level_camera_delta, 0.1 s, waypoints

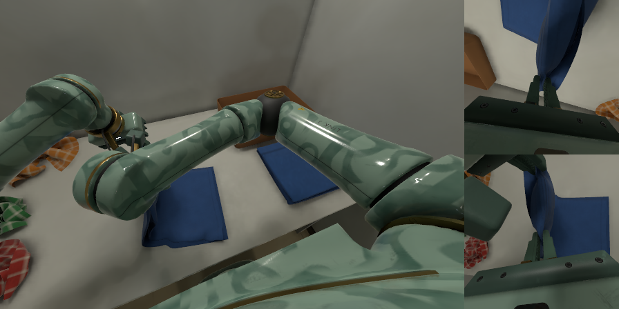R -221 351 178, -40 82 40, 87 20 45, 8. L -266 345 310, 4 93 37, -95 15 -27, 10. Base. Head -20 52. Camera 548, 0 78 62, 100 0 0

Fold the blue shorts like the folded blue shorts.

R531532514502500498501 L534534515496501506497 B500501500 E502500
